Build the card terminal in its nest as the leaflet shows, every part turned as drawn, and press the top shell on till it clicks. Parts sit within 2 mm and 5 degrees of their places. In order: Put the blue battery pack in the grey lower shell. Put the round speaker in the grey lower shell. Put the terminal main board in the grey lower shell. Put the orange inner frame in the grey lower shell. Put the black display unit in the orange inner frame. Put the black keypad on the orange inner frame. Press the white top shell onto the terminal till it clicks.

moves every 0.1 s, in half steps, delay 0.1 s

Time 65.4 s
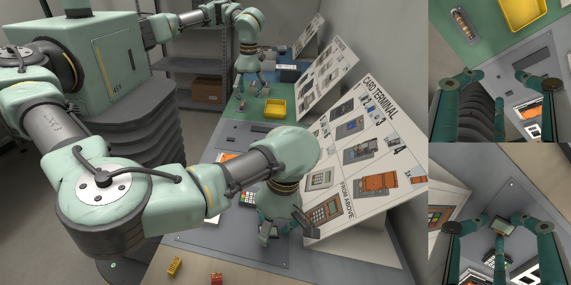C536 R531618318500600500400500510046t500469647i527515646m473515646e468552286 L530589443500600500597500474062t500539647i534481647m466480647e507526509

Rt500512500
Rt500512500i490494500m510494500
Rt500508500i497498500m503498500
Rt500503498i495498497m505498497
Rt500503497i493497496m506497496
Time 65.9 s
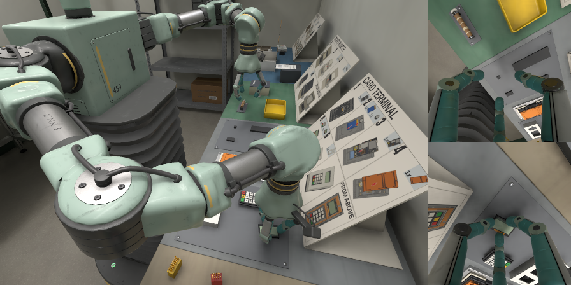C536 R531618318500600500400500510025t500483647i519510647m481510647e468552286 L530589443500600500597500474062t500539647i534481647m466480647e507526509

R496496499t500507496i488494495m512494495
R498490499t500507498i487494496m513494496
R498480499t500508498i486494495m514494495
R497472500t500508497i485493494m515493494
R497468500
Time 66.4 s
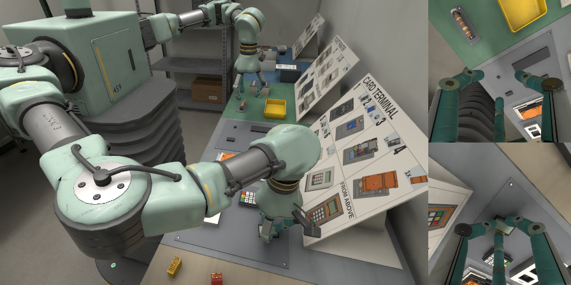C536 R531616318500600500400500510022t500485646i519509647m481509647e468551285 L530589443500600500597500474062t500539647i534481647m466480647e507526509

R497470500
R497478500
hold
hold
hold
